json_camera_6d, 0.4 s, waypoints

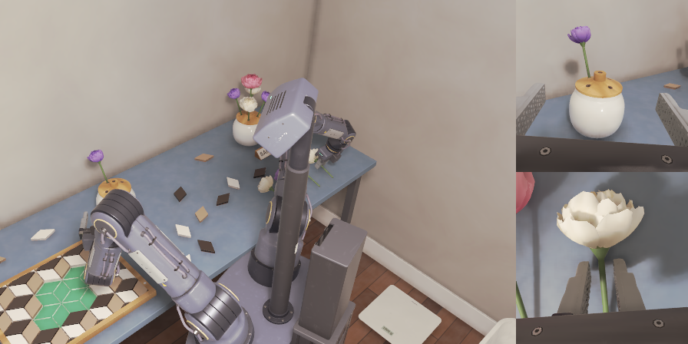R 252 -31 2139, -30 53 79, 75 -37 54, 22. L -456 131 1595, -14 -63 77, 99 -4 14, 110. Base. Camera 1322, 6 -78 -63
{"right": {"position": [0.252, -0.031, 2.139], "rotation": [-0.581, -0.761, 0.288, 0.755, -0.372, 0.540], "gripper": 0.022}, "left": {"position": [-0.456, 0.131, 1.595], "rotation": [0.061, -0.777, -0.626, 0.989, -0.039, 0.145], "gripper": 0.110}, "base": [0.000, 0.000, 0.000]}

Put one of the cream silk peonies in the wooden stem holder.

{"right": {"position": [0.252, -0.032, 2.139], "rotation": [-0.584, -0.757, 0.293, 0.755, -0.375, 0.538], "gripper": 0.000}, "left": {"position": [-0.456, 0.132, 1.596], "rotation": [0.061, -0.779, -0.624, 0.988, -0.042, 0.149], "gripper": 0.110}, "base": [0.000, 0.000, 0.000]}
